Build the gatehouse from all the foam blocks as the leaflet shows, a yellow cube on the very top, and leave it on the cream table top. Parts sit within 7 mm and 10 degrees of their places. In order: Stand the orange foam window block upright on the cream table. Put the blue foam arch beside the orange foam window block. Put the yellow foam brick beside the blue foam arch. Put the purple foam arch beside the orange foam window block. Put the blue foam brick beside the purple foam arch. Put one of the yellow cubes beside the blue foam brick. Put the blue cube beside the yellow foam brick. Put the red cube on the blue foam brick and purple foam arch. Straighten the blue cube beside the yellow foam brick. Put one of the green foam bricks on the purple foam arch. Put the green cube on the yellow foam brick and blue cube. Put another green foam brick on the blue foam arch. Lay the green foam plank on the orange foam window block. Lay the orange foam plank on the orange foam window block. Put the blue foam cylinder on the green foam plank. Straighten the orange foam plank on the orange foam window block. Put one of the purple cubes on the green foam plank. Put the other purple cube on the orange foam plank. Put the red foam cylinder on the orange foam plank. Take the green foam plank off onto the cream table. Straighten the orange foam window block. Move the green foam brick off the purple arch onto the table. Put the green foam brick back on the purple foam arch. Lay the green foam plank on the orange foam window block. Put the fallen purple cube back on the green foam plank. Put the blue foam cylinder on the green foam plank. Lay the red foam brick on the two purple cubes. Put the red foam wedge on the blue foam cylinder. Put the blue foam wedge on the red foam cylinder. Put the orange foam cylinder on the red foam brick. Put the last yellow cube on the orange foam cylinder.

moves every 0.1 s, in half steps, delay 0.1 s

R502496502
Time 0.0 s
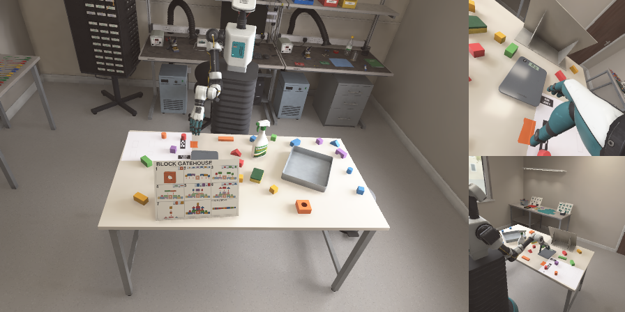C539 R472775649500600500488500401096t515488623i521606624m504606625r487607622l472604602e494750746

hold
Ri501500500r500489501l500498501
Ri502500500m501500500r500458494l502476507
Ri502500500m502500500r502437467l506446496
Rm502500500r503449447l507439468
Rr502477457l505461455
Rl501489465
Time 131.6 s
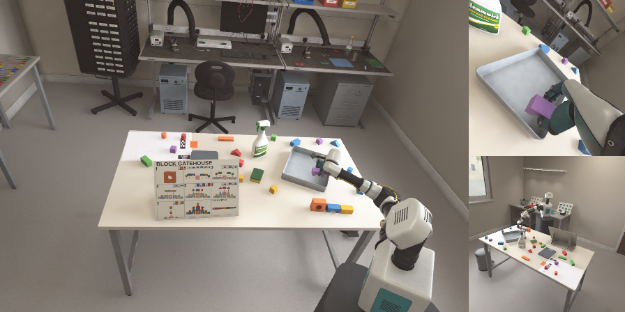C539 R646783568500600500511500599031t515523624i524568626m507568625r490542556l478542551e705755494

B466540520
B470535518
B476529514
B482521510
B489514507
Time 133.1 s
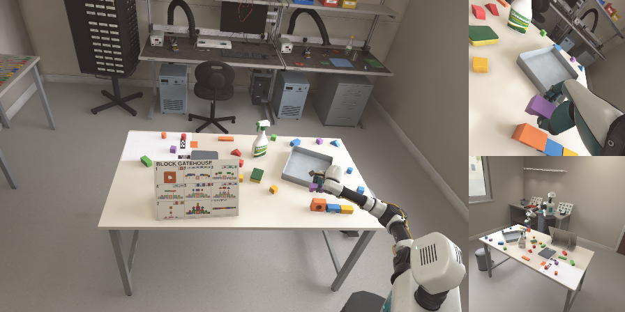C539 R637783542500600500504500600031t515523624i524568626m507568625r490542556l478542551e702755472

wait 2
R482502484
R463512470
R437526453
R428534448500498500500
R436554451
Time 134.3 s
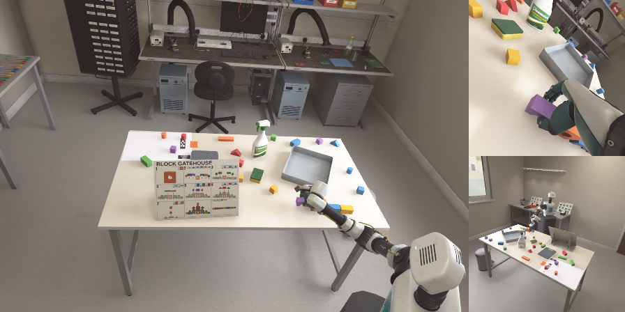C539 R622802531500600500503500600031t515523624i524568626m507568625r490542556l478542551e682784460

R499522498
R501516497
hold
hold
hold
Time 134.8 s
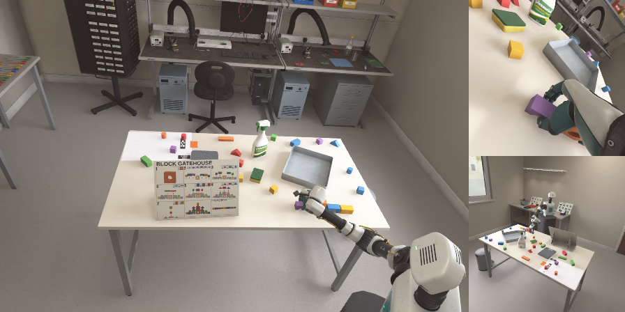C539 R622808531499600500503500600031t515523624i524568626m507568625r490542556l478542551e682786459

Rt501509499i499495499m499496500r500501500
Rt500503500i500498500m500499500
Rt500499500i500501500m500501500r500499500
Rt500497500i500503500m500503500r500499500
Rt500495500i500505500m500505500
Rt500490500i500511500m500510500r500499504l500499504
Rt500494500i500509500l500499503
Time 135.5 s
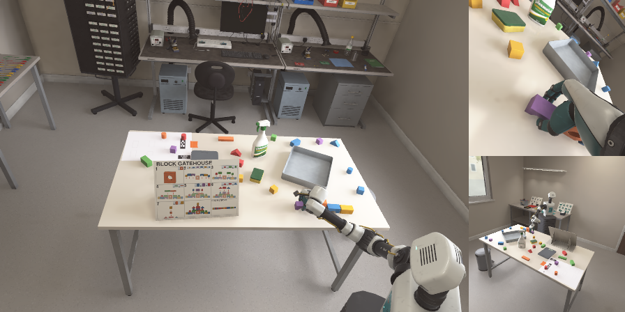C539 R622808531499600500503500600043t515517625i524575626m507574626r490541557l478541551e682786459

Rr500499507l501498506
Rl500500503
Rr500500504l500500503
R499494498r500500502l500500502
R499480498r500500502
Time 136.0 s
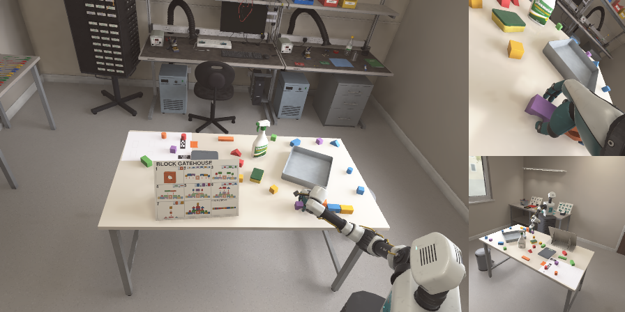C539 R622807531499600500503500600052t515513625i524580626m507580626r490540565l478540558e682786459

R501460497502498499500
R505434502503494497500l500500501
R511418511501488493500
R526416537502478490500
R545430561505472485500l501499501
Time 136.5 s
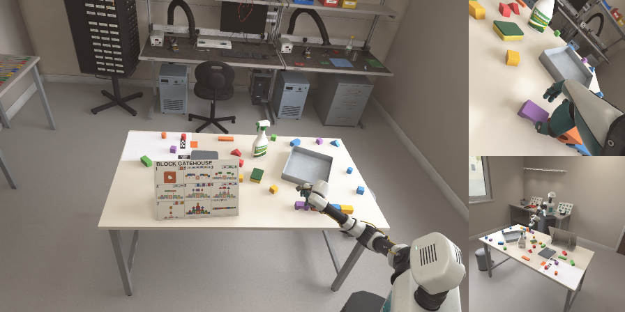C539 R625792536504600502493498600052t515513625i524580626m507580626r490540566l478540559e683779464

R563460582506468484500
R566488589506468484500
R561504583505470487500
R550508566504476490500
R531504537504486494500
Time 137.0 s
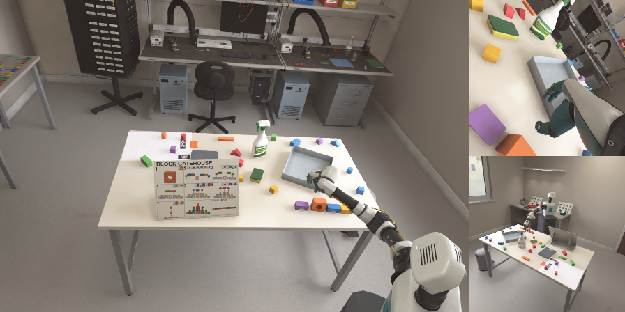C539 R638790554514599507471497596052t515513625i524580626m507580626r490540566l479539560e693765471

hold
hold
hold
R501496497
B501498500
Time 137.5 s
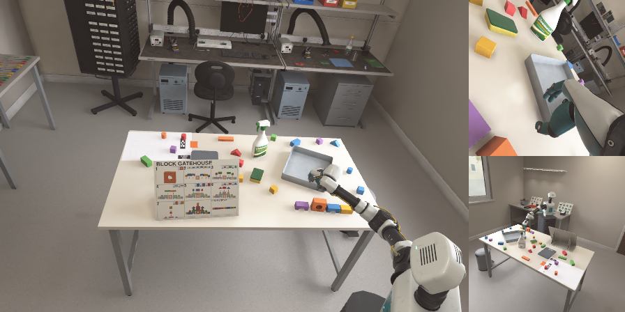C539 R640791556515599508469497595052t515513625i524580626m507580626r490540566l479539560e694765471

B506493500
B513485500
B519476500
B525469501
B531462501
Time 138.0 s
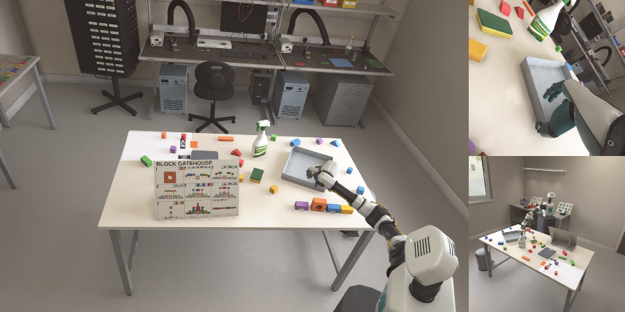C539 R637791567515599509469496595052t515513625i524580626m507580626r490540566l479539560e691765482

B536456500
B539451500
B542448501
B544446501
B545445501
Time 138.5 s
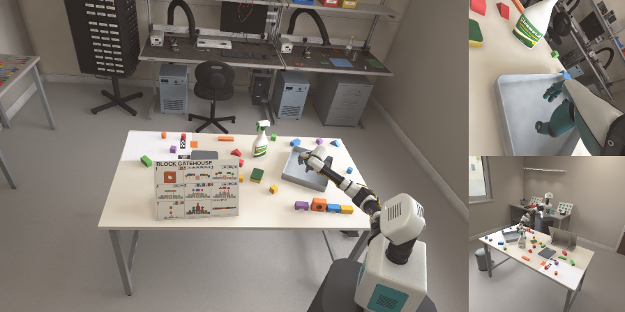C539 R630791599515599508469497595052t515513625i524580626m507580626r490540566l479539560e684765514

B545445501
B544447501
B541450500
B537454500
B533459500
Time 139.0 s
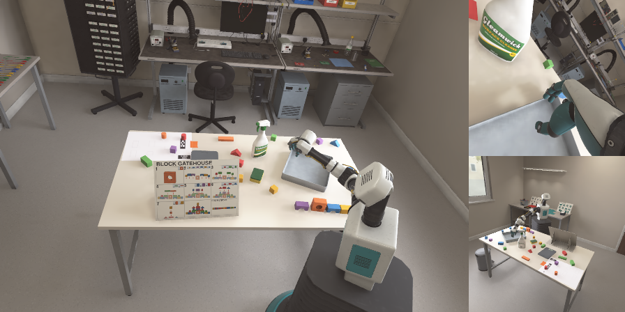C539 R621791636515599508468497595052t515513625i524580626m507580626r490540566l479539560e677764548

B527466501
B522473501
B516481500
B509489500
hold
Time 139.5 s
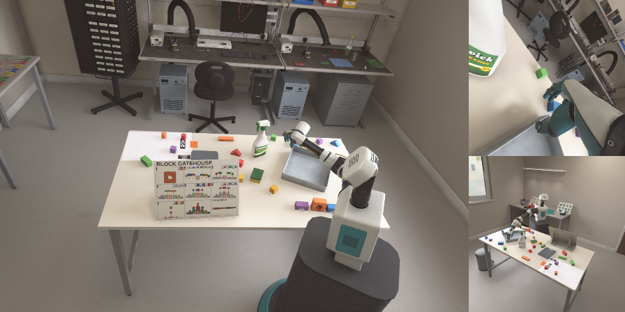C539 R617791649515599508468497595052t515513625i524580626m507580626r490540566l479539560e673764564

hold
hold
hold
hold
hold
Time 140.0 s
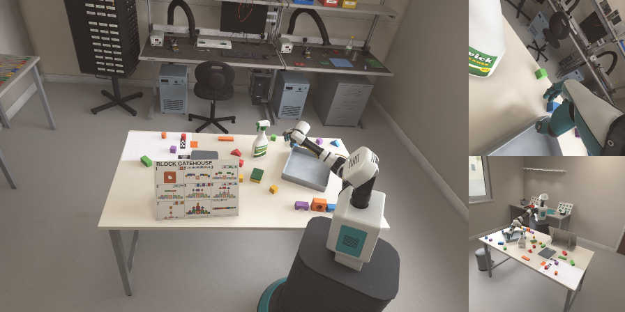C539 R618791649515599508468497595052t515513625i524580626m507580626r490540566l479539560e673765564

hold
hold
hold
hold
R517500519502492495500
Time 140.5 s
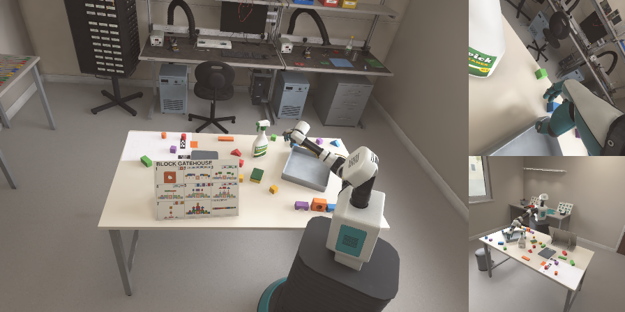C539 R618791649515598509468497595052t515513625i524580626m507580626r490540566l479539560e673765564

R532506541503484492500
R549510566505474487500
R559512580505470485500
R562512582507468484500
R558512578507470484500
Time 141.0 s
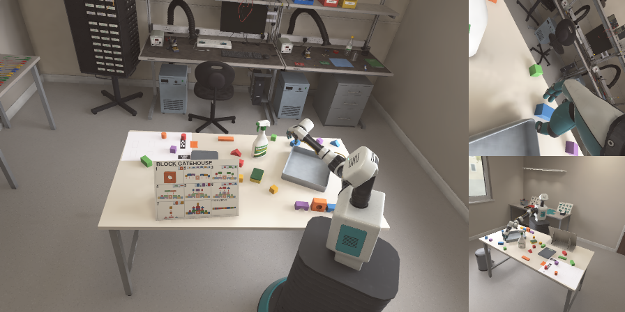C539 R629794665522596515450498587052t515513625i524580626m507580626r490540566l479539560e667763566

R548510563507474486500
R534506546506480489500
R521502524
hold
hold
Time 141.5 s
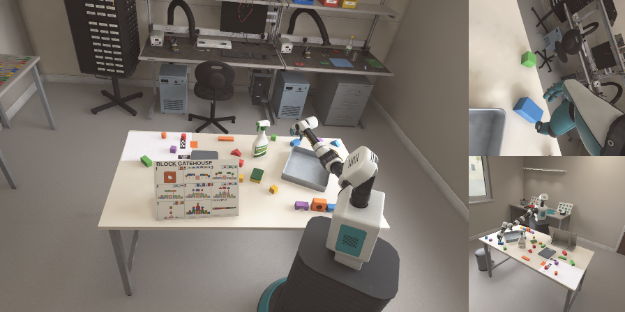C539 R637796676527594521439500579052t515513625i524580626m507580626r490540566l479539560e655757569

hold
R501494493500500500500
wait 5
R501496493
hold
hold
R501494493
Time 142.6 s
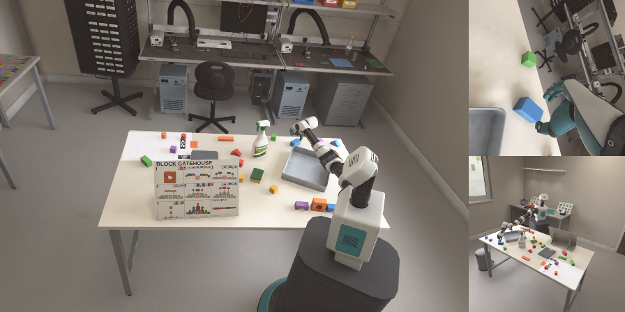C539 R637796675527594521439500579052t515513625i524580626m507580626r490540566l479539560e655758569

hold
hold
R504518494
R504540494
R503554492
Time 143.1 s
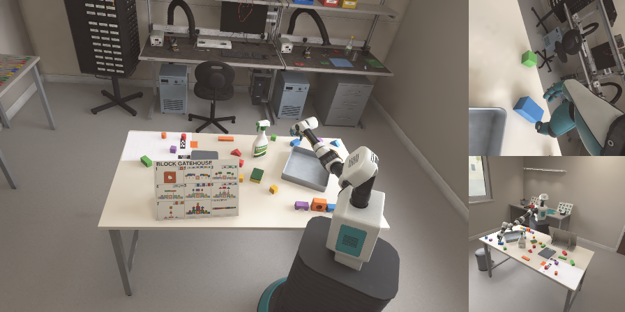C539 R637801675527594521439500579052t515513625i524580626m507580626r490540566l479539560e655759568

R501546493
R501534493
R501524493
R502510495
R502502495
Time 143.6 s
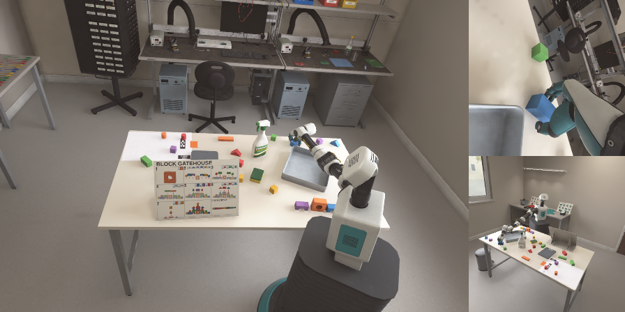C539 R637809675527594521439500579052t515513625i524580626m507580626r490540566l479539560e653760568

hold
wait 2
Rt500505500i500495500m500495500
hold
Rt500505500i500495500m500495500
Rt500504500i500494500m500494500
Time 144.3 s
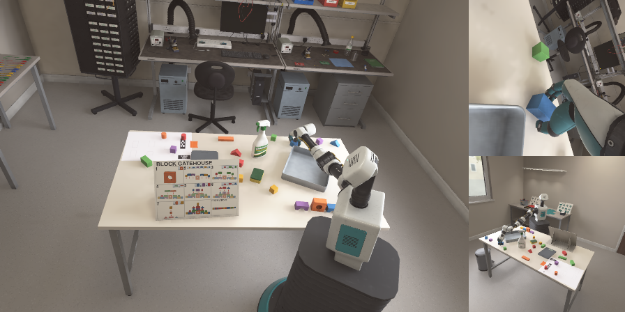C539 R637809675527594521439500579044t515517625i524576626m507576626r490540566l479539560e652760568

Rt500504500i500494500m500494500
Rt500504500i500494500m500494500
Rt500505500i500493500m500494500
Rt499500500i500494500m500494500
Rt500503499i500498499m500498499
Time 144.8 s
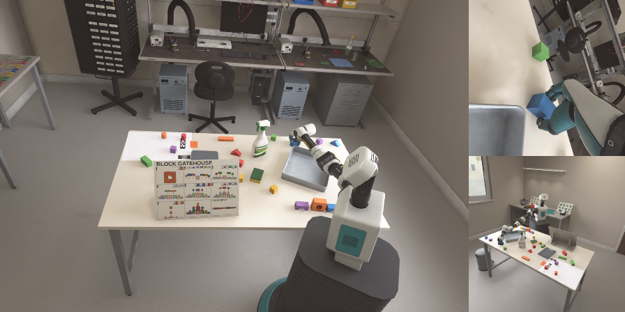C539 R637809675527594521439500579032t515520625i524567626m507567626r490540566l479539560e652760568

Rt501509498i499498498m499498498r500500499l500500499
Rt501515497i499497499m499497498r500500497l500500497
Ri499495499m500495498l501500497
R501486493i499494499r500500497
R501470493i499493498m500494498r500500497l501501497
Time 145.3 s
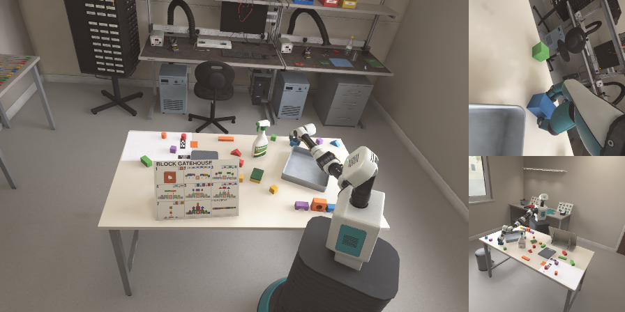C539 R637809675527594521439500579031t515522624i523568626m506568625r490540563l479539557e652760568

R499450492
R490432491502498499500r500500497l500500498
R466424490500494500500i500494499r500500497l500500498
R434426488500492500500
R410432485500492500500
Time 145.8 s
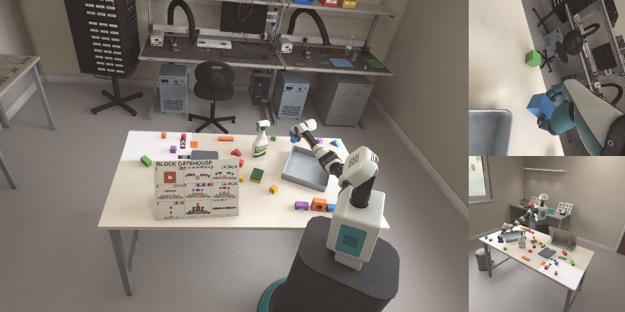C539 R633797675527594522437500578031t515522624i524568625m506568625r491540559l479540553e651757569

R398438484500490500500r499501498l500501498
R405442485500490500500
R419450488500492500500
R446464490r500502499l500501499
R473478492502498499500
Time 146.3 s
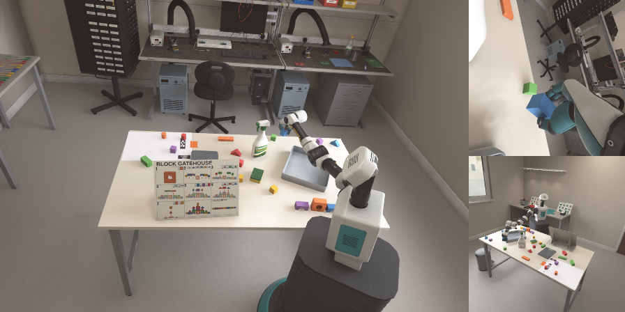C539 R610783673525594523432500573031t515522624i524568626m506568625r490541556l478541551e633747568

R494492492
hold
hold
hold
hold
hold
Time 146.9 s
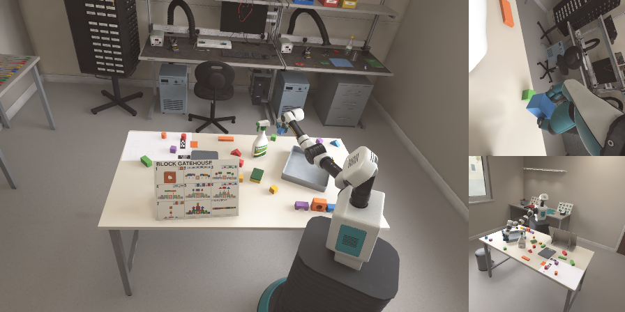C539 R609783673525594524431500573031t515522624i524568626m506568625r490542556l478542551e632747568

R503498492
hold
hold
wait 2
B500503498
B501509494
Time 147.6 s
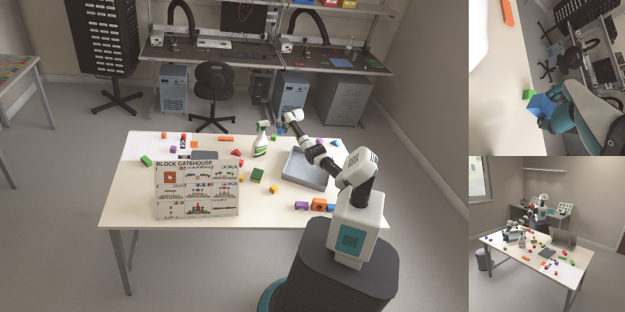C539 R610784673526594524432500573031t515522624i524568626m506568625r490542556l478542551e633748568

B502516490
B503522486
B504529482
B505535479
B505540475
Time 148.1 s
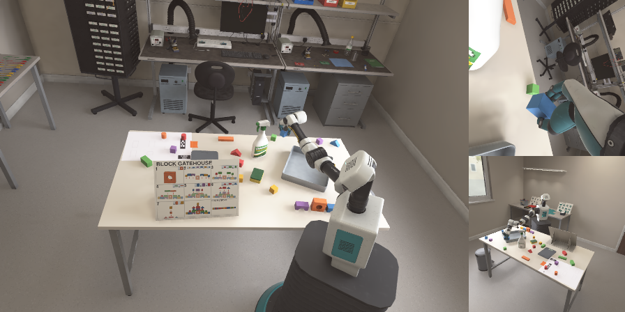C539 R614783664527594522435500576031t515522624i524568626m506568625r490542556l478542551e632748558

B506546471
B507551468
R502494492 B508556465
B509559462
B510564459
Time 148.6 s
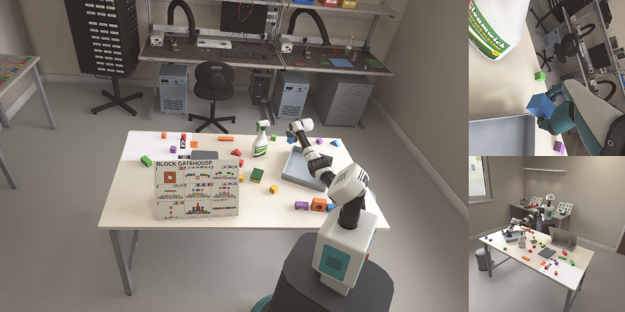C539 R626783642529594519446500584031t515522624i524568626m506568625r490542556l478542551e630748537

B510567458
B511570456
B511572454
B512575453
B512576453
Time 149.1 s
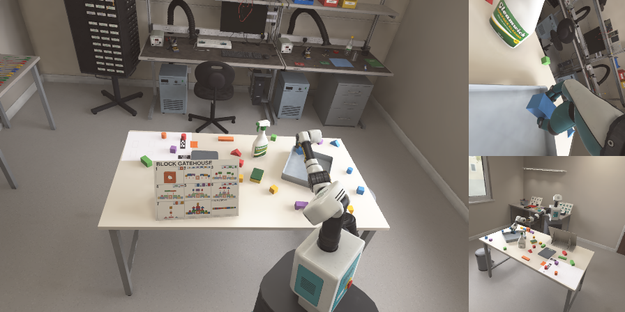C539 R635783616532594514459500591031t515522624i524568626m506568625r490542556l478542551e622747509

B512577452
B512575452
B512575452
B512574453
B511572455
